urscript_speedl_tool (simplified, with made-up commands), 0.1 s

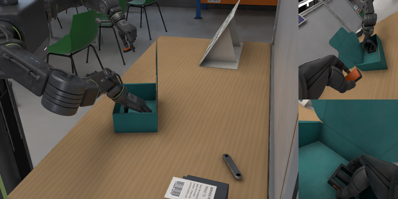R -69 638 1036, 0 98 18, 100 0 -3, 66, tips 13 0 104, 17 78 106, 3 78 105, -11 79 102, -23 79 90. L -103 465 1322, 19 98 -11, -59 20 78, 12, tips 12 -23 104, 12 -56 105, 6 -38 53, -8 -36 47, -19 -35 42. Base. Camera 664, -2 48 88, 100 4 0

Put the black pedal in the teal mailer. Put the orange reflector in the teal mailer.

right: speedl(in_tool([0.032, 0.003, -0.207, 0.00, 0.00, -0.05]), a=5)
right: rq_move(48)
right: set_thumb([0.000, 0.000, 0.000])
right: set_index([0.000, 0.000, 0.000])
right: set_middle([0.000, 0.000, 0.000])
right: set_ring([0.000, 0.000, 0.000])
right: set_little([0.000, 0.000, 0.000])
left: speedl(in_tool([0.078, -0.106, 0.069, -0.12, 0.12, 0.40]), a=5)
left: rq_move(255)
left: set_thumb([0.000, 0.000, 0.000])
left: set_index([0.000, 0.000, 0.000])
left: set_middle([0.000, 0.000, 0.000])
left: set_ring([0.000, 0.000, 0.000])
left: set_little([0.000, 0.000, 0.000])
set_base([0.000, 0.000, 0.00])
